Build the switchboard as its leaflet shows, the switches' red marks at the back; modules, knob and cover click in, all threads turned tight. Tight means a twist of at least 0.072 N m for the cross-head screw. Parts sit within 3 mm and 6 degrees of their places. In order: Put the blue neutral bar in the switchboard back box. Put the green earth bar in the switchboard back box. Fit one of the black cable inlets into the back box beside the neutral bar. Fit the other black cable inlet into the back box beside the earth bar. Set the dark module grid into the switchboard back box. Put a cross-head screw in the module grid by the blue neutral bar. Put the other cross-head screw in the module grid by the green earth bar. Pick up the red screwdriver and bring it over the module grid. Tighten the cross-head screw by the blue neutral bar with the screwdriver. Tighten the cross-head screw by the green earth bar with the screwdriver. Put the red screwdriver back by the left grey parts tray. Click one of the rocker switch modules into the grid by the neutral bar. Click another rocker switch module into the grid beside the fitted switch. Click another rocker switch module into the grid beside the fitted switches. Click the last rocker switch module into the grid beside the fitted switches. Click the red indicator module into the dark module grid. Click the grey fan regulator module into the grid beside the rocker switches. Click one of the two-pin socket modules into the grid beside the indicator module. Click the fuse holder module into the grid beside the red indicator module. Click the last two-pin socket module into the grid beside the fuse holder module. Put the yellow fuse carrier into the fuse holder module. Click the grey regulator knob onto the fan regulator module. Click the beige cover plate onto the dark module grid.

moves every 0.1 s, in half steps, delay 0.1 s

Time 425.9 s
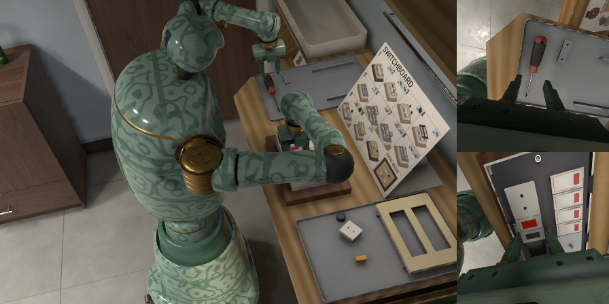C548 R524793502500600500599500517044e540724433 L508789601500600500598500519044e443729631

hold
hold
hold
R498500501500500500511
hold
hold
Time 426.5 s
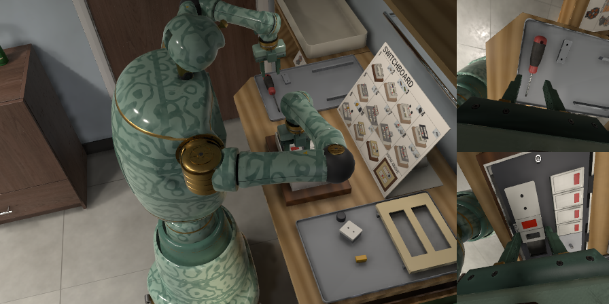C548 R524793502499600499599501517055e540724434 L508789601500600500598500519044e443729631

hold
R500488500
R501476497
R505460491502498499500
R508454479502494499500
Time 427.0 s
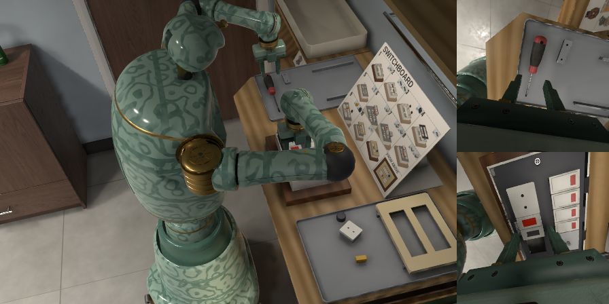C548 R524789502500600500598500517055e540721432 L508789601500600500598500519044e443729631

R520464456500488500500
R533482431498482501500e491502423
R543496414500478500500e483516405
R548504403500476500500e475520396
R549510401497476499500
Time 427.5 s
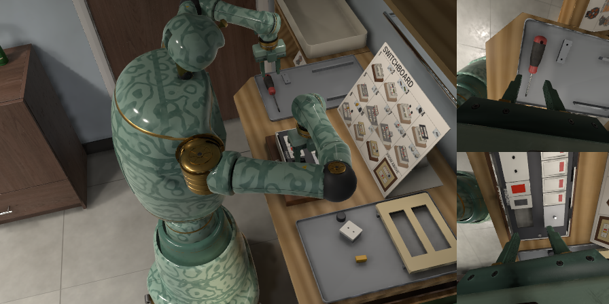C548 R533784483500600501594500534055e536721411 L508789601500600500598500519044e443729631

R551514402497476499500
R550520404500476500500
R548528403500476500500
R546534404497476499500
R547536408497476499500
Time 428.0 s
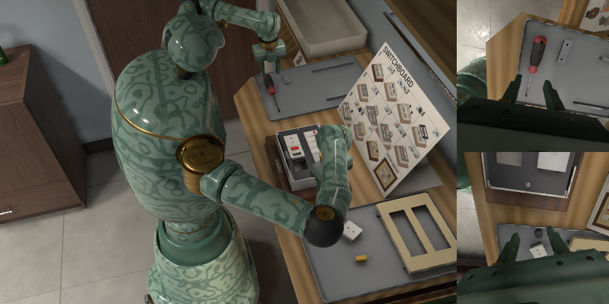C548 R546790457500600500584500554055e524727389 L508789601500600500598500519044e443729631

R546538410499476498500
R542534416499480498500
R531526436499484498500
R520516461499490498500
R508508483
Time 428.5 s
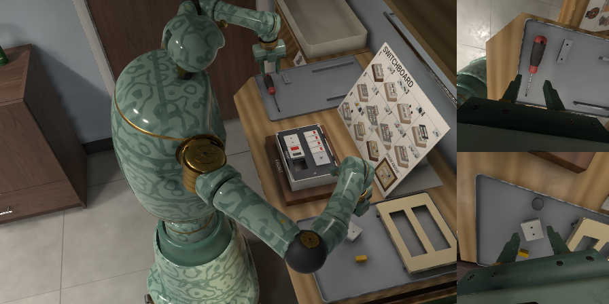C548 R556798438500600500574500567055e516731380 L508789601500600500598500519044e443729631

R502502495500498500500
hold
hold
R498508501
R498520501
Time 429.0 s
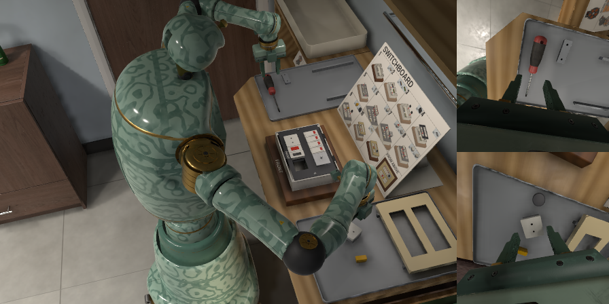C548 R556799438500600500574500568055e515732379 L508789601500600500598500519044e443729631

R500530500500502500500
R498534501
R498528501
R498516501
R500506500
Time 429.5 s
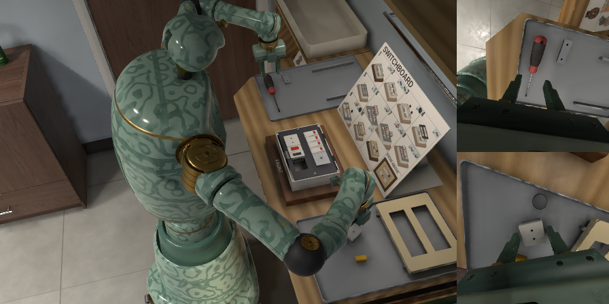C548 R556807438500600500574500567055e516735380 L508789601500600500598500519044e443729631

hold
hold
hold
R499500498500500500460
R499500498500500500460
R500498500500500500460
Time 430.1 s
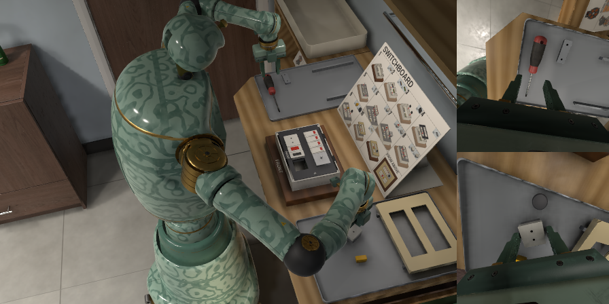C548 R556807438500600500574500567044e516735380 L508789601500600500598500519044e443729631

R500498500500500500490
R498500501500500500490
R498500501500500500490
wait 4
R499488498
R500476500
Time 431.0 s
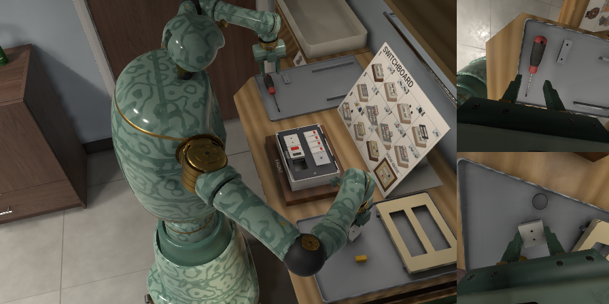C548 R556806438500600500574500567044e516735380 L508789601500600500598500519044e443729631

R498458501
R496444506500502500500
R486438519500506500500
R477440538500512500500
R467448560498518501500
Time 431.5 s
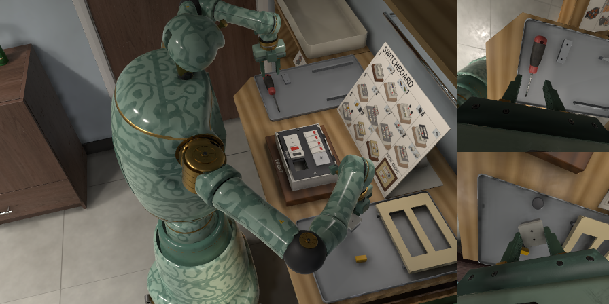C548 R553792442501600501577499564044e517729380 L508789601500600500598500519044e443729631

R456454575498522501500
R451458582500524500500
R449460585500524500500
R448468588501526502500
R449476589501526502500
